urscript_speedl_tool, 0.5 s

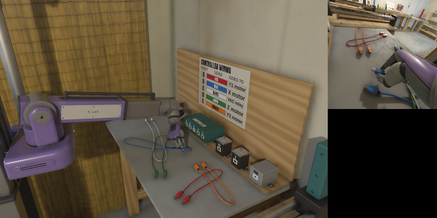R 74 681 1079, 38 91 -15, -36 0 -93, 0, tips 16 38 122, 16 63 122, 7 32 72, -8 28 66, -16 31 57. Base. Camera 716, -2 39 92, 100 4 0

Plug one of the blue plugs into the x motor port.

speedl(in_tool([0.011, 0.000, -0.029, 0.00, 0.00, 0.00]), a=5)
rq_move(255)
set_thumb([0.000, 0.000, 0.000])
set_index([0.000, 0.000, 0.000])
set_middle([0.000, 0.002, -0.003])
set_ring([0.000, 0.002, -0.002])
set_little([0.000, 0.000, 0.000])
set_base([0.000, 0.000, 0.000])
